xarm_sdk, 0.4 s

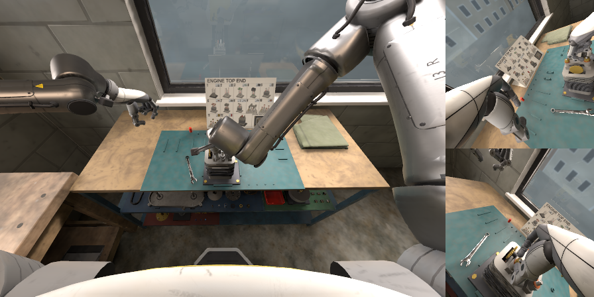R 494 33 211, 3 0 -100, 97 25 3, 4, tips 17 35 123, 19 64 123, 7 47 74, -11 44 66. L 580 287 297, 0 0 -100, -81 58 0, 13, tips 16 -30 123, 18 -72 124, 7 -47 80, -11 -44 71. Base. Head 0 50. Camera 132 2 668, 64 0 -77, 0 -100 0
right.set_servo_cartesian([494.3, 32.9, 210.7, 178.0, 0.3, 104.3])
right.set_gripper_position(37)
right.move_thumb(17.0, 34.7, 122.6)
right.move_index(19.1, 64.1, 123.0)
right.move_middle(7.1, 46.6, 73.9)
right.move_ring(-11.1, 43.9, 66.1)
left.set_servo_cartesian([580.1, 286.7, 296.6, 179.9, -0.2, -125.6])
left.set_gripper_position(110)
left.move_thumb(16.2, -29.6, 122.6)
left.move_index(17.9, -71.7, 124.0)
left.move_middle(7.1, -46.8, 79.6)
left.move_ring(-10.9, -43.6, 71.2)
base.move(0.0, 0.0, 0.0)
head.move(-0.1, 50.0)

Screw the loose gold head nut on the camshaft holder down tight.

right.set_servo_cartesian([495.0, 31.1, 209.7, 178.2, -0.5, 119.1])
right.set_gripper_position(0)
right.move_thumb(18.3, 44.6, 119.4)
right.move_index(20.0, 56.7, 120.0)
right.move_middle(7.2, 46.2, 75.8)
right.move_ring(-11.1, 43.7, 66.8)
left.set_servo_cartesian([580.8, 286.5, 296.7, 179.8, -0.2, -125.5])
left.set_gripper_position(105)
left.move_thumb(16.3, -29.5, 122.6)
left.move_index(17.9, -71.5, 123.9)
left.move_middle(7.1, -46.8, 79.7)
base.move(0.0, -0.1, 0.0)
